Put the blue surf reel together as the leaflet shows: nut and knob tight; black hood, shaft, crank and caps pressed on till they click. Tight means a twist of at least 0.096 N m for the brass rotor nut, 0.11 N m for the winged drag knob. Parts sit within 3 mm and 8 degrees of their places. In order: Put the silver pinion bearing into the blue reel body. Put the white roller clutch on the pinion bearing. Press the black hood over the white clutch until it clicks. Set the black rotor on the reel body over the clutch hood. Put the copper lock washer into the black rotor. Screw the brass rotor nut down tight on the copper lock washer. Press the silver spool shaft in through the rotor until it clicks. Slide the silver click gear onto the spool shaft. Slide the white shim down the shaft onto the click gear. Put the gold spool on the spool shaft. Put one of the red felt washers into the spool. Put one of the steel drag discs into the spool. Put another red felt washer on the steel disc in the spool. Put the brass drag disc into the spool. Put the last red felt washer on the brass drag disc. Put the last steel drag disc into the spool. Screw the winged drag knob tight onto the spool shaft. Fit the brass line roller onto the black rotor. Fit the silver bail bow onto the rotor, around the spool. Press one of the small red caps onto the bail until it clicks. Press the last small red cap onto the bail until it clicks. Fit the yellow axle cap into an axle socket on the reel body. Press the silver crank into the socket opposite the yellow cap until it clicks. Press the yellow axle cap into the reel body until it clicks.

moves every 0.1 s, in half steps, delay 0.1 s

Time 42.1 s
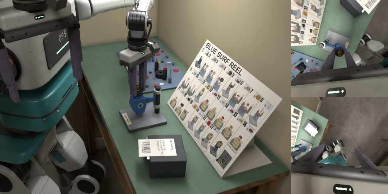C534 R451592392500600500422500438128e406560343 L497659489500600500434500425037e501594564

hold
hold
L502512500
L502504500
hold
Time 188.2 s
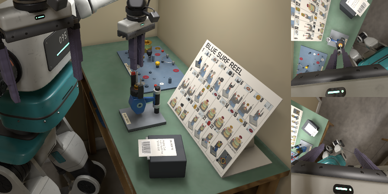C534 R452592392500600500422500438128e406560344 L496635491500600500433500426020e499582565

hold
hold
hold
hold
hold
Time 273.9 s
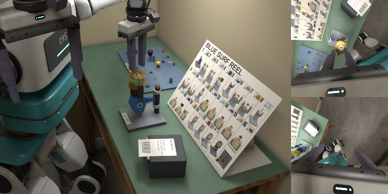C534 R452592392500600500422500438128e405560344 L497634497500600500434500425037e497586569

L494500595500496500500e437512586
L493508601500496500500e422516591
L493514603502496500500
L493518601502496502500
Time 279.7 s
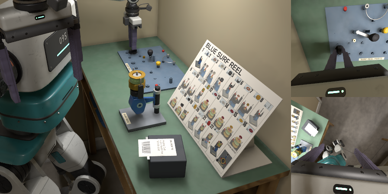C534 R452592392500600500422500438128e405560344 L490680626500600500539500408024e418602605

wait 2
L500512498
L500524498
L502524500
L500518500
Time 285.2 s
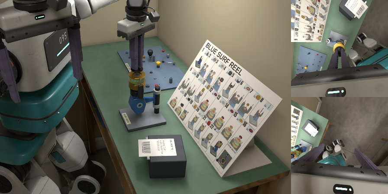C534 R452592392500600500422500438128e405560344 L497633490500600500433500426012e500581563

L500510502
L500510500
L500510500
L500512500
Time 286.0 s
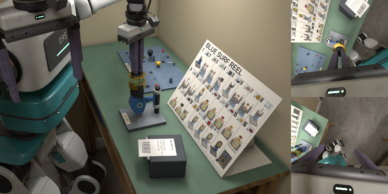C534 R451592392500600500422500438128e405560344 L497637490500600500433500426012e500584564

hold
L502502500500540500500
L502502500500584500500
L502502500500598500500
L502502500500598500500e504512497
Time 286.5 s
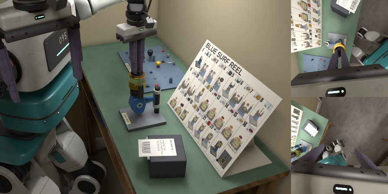C534 R451592392500600500422500438128e405560344 L497637490500600500409500459012e501586563

L502502500500598500500
L502502500500600500500e502508500
L502502500500600500500e498492500
L502502500500598498500
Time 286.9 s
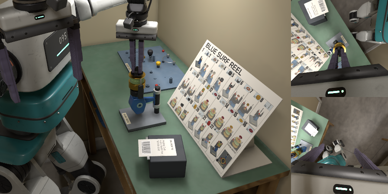C534 R451592392500600500422500438128e405560344 L497637490500600500405500533012e501587563

L502502500500598498500
L502502500500598500500e500498498
L502502500500598500500e496486501
L502502500500598498500
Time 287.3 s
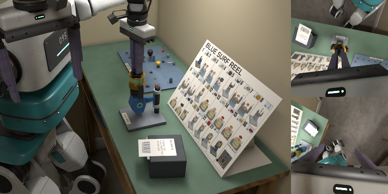C534 R451592392500600500422500438128e405560344 L497637490500600500453500589012e501587563

L502502500500600500500
L502502500500598500500e500500500
L502502500500598498500e496488503
L502502500500594500500
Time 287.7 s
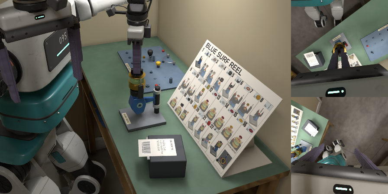C534 R451591392500600500422500438128e405560344 L497637490500600500528500596012e501587563

L502502500500570500500
L502502500500544498500
L502502500500534500500
L502502500500532500500e500502500
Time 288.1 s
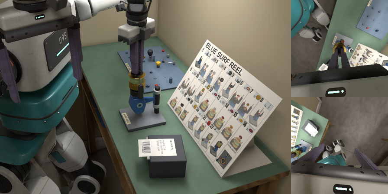C534 R451592392500600500422500438128e405560344 L497637490500600500569500572012e502589563

L502502500500532498500
L502502500500536500500
L502502500500560500500
L500502500500578498540e502510500
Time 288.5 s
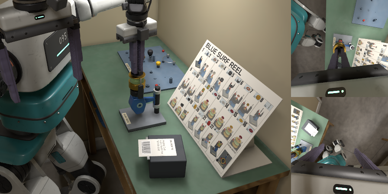C534 R451592392500600500422500438128e405560344 L497637490500600500584500554012e502590562

L502502500500554500500
L502502500500518500500
hold
hold
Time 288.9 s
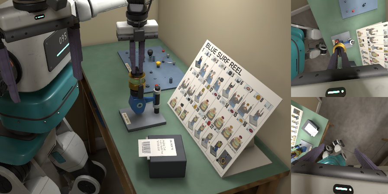C534 R452592392500600500422500438128e405560344 L497638490500600500598500518035e502591562

hold
L498500500500492500500
L500500500500456500500
L500500500500418500500
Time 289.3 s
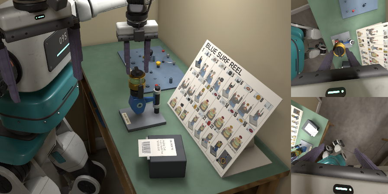C534 R452592392500600500422500438128e405560344 L497638490500600500598500521052e502591562

L500498500500402500500e495480505
L500500500500404500500
L500500500500428500500
L500500500500454500500
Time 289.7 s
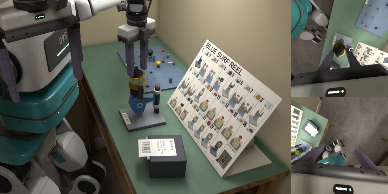C534 R451592392500600500422500438128e405560344 L497638490500600500557500582052e501588563

L502500500500464500500
L500500500500466500500
L500500500500468500500
L500500500500464500500
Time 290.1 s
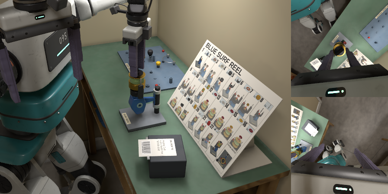C534 R452592392500600500422500438128e405560344 L497638490500600500531500595052e501587563

L500500500500438500500e495484505
L500500500500416500500
L500500500500430500500
L500500500500454500500
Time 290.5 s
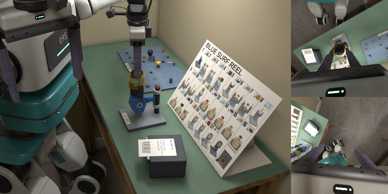C534 R451592392500600500422500438128e405560344 L497638490500600500482500598052e500584564

L500500500500464500500
L500500500500466500500
L500500500500468500500
L500500500500468500500
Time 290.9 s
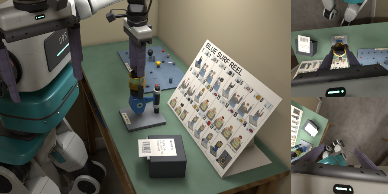C534 R452592392500600500422500438128e405560344 L497638490500600500455500589052e500583564

L500500500500468500500
L500500500500466500500e496488501
L500500500500466500500
L500500500500468500500
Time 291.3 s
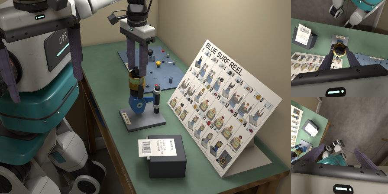C534 R452592392500600500422500438128e405560344 L497638490500600500436500577052e499582564

L500500500500468500500
L500500500500462500500
L498500500500438500500
L500500500500412500500e493482503
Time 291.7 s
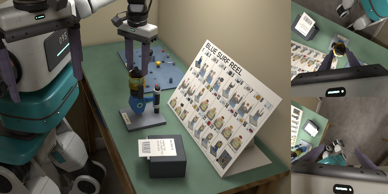C534 R452592392500600500422500438128e405560344 L497638490500600500414500551052e499580564

L500500500500402500500
L500498500500406500500
L500500500500442500500
L500500500500480500500
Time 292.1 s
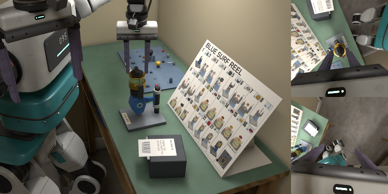C534 R452592392500600500422500438128e405560344 L497638490500600500401500490052e497577565

hold
L500500500500502500460
L500500500500502500460
L500500500500500500460
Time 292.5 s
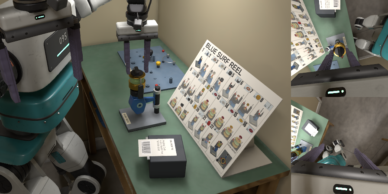C534 R452592392500600500422500438128e405560344 L497638490500600500402500481052e497577565

hold
L500500500500500500460
L500500500500500500476
hold
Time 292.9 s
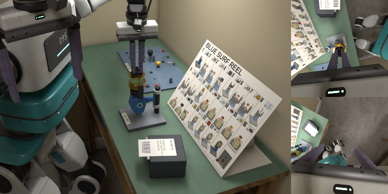C534 R451592392500600500422500438128e405560344 L497638490500600500402500481012e497577565

hold
hold
hold
L502500500500544500500
L502500500500588500500e504510499
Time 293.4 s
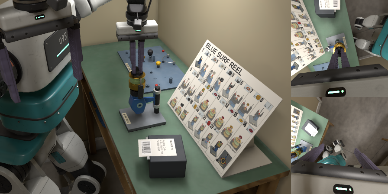C534 R451592392500600500422500438128e405560344 L497638490500600500402500481012e497577565

L502500500500600500500
L502500500500600500500
L502500500500602500500
L502500500500602500500e504512501
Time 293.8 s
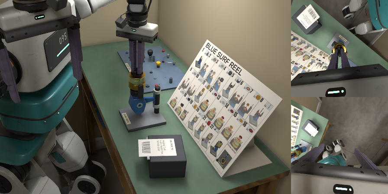C534 R451592392500600500422500438128e405560344 L497638490500600500414500551012e499581564

L502500500500600500500
L502500500500600500500
L502500500500602500500
L502500500500602500500e504510497
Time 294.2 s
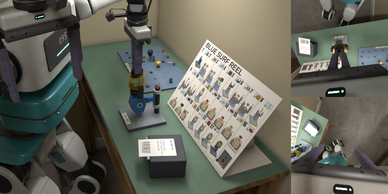C534 R451592392500600500422500438128e405560344 L497638490500600500475500597012e500584564

L502500500500602500500
L502500500500600500500
L502500500500600500500
L502500500500602500500e504512497
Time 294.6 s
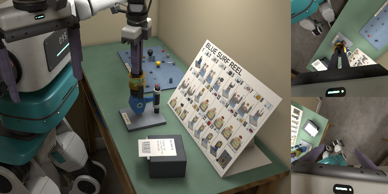C534 R451592392500600500422500438128e405560344 L497638490500600500551500586012e501588563

L502500500500602500500
L502500500500594500540
L502500500500558500500
hold
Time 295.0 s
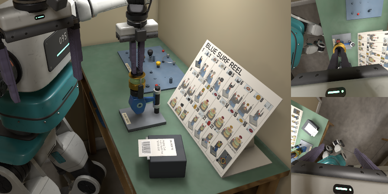C534 R451592392500600500422500438128e405560344 L497638490500600500596500527012e502591562

hold
hold
L498500500500500500500
L498500500
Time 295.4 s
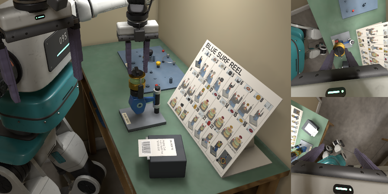C534 R452592392500600500422500438128e405560344 L497638490500600500598500519052e502591562

hold
L500500500500492500500
L500500500500456500500
L500500500500418500500e495484507
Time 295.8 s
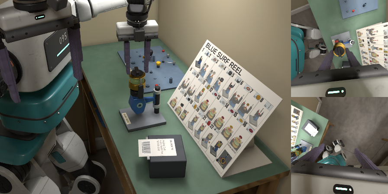C534 R452592392500600500422500438128e405560344 L497638490500600500598500521052e502591562

L500500500500402500500
L500500500500400500500
L500500500500398500500
L500500500500398500500e494480503
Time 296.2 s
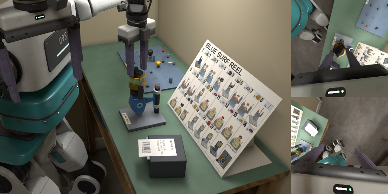C534 R452592392500600500422500438128e405560344 L497638490500600500553500585052e501588563

L500500500500400500500
L500500500500400500500
L500500500500398500500
L500500500500398500500e493480505
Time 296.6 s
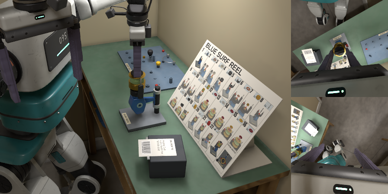C534 R452592392500600500422500438128e405560344 L497638490500600500478500598052e500584564

L500500500500398500500
L500498500500398500500
L500500500500400500500
L500500500500400500500e493480503
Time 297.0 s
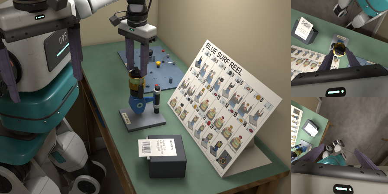C534 R451592392500600500422500438128e405560344 L497638490500600500421500561052e499581564

L500500500500400500500
L500500500500408500500
L500500500500444500500
hold
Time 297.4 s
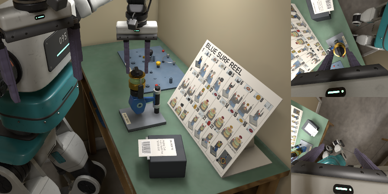C534 R452592392500600500422500438128e405560344 L497638490500600500401500485052e497577565

hold
L500500500500500500460
L500500500500500500460
L500500500500500500460
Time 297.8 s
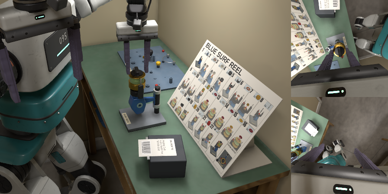C534 R452592392500600500422500438128e405560344 L497638490500600500402500482051e498577565

L500500500500500500460
hold
hold
hold
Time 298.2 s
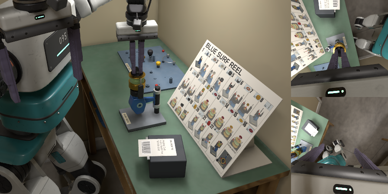C534 R451592392500600500422500438128e405560344 L497638490500600500402500482012e498577565

hold
L502500500500508500500
L502500500500542500500
L502500500500580500500e504510499
